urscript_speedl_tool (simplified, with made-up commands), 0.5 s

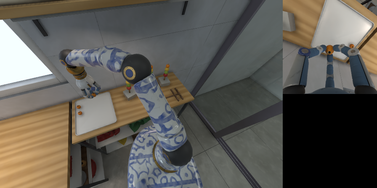R -301 525 378, 4 100 -3, -96 3 -29, 20, tips 0 -19 146, 16 9 146, -15 9 146. Base. Camera 698, 0 81 58, 100 0 0

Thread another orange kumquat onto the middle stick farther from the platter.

speedl(in_tool([-0.081, -0.215, -0.083, 0.01, 0.03, 0.08]), a=5)
rq_move(245)
set_thumb([0.000, 0.000, 0.000])
set_index([0.000, 0.000, 0.000])
set_middle([0.000, 0.000, 0.000])
set_base([0.000, 0.000, 0.000])
